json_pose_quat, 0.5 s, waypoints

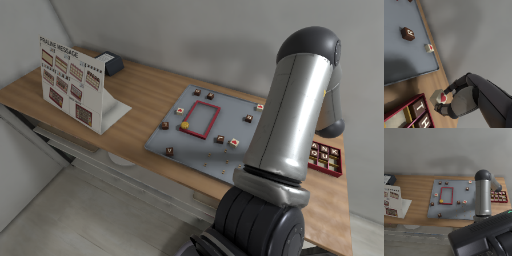R 103 -662 881, -9 -27 -96, 61 -78 16, 15, tips 13 19 105, 13 55 106, 6 37 57, -8 34 51. Base. Head -46 52. Camera 102 -57 1427, 43 -44 -78, -72 -70 0
{"arm": {"position": [0.103, -0.662, 0.881], "rotation": [0.115, 0.939, 0.313, -0.088], "gripper": 0.015, "thumb": [0.013, 0.019, 0.105], "index": [0.013, 0.055, 0.106], "middle": [0.006, 0.037, 0.057], "ring": [-0.008, 0.034, 0.051]}, "base": [0.000, 0.000, 0.000], "head": [-0.801, 0.900]}

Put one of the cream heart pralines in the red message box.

{"arm": {"position": [-0.027, -0.657, 0.880], "rotation": [0.130, 0.968, 0.191, -0.095], "gripper": 0.000, "thumb": [0.013, 0.027, 0.103], "index": [0.013, 0.049, 0.104], "middle": [0.006, 0.037, 0.058]}}
